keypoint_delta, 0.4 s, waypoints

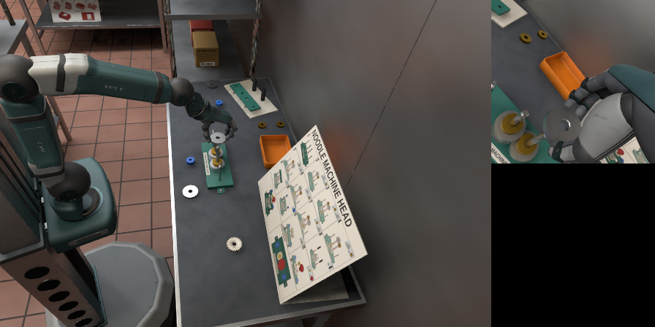R -38 720 776, 0 100 0, 93 0 37, 44, tips 15 16 124, 25 75 125, 6 74 125. Base. Camera 883, 5 73 68, 100 -7 0

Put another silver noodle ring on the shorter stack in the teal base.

R499523501514500504487500493t501517497i499491498m500493498
